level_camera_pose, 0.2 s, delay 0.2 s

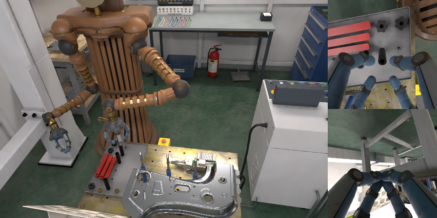R -767 1239 1143, 51 58 -64, 74 -67 -2, 6, tips 0 -14 178, 11 -2 179, 1 11 178, -11 -1 179. L -351 1081 1071, 0 100 1, -40 0 91, 49, tips 0 34 179, 35 0 179, 0 -35 179, -35 0 179. Base. Camera 1233, -3 62 79, 100 5 0
R308810536551558436574433498006t500500500i500500500m500500500r500500500 L412770518500600501460500591049t500500500i500500500m500500500r500500500 B500500500

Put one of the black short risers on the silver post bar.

R308810536551557436574433498000t500503499i496499498m500496498r504501498 L412775518500600500460500591049t500499500
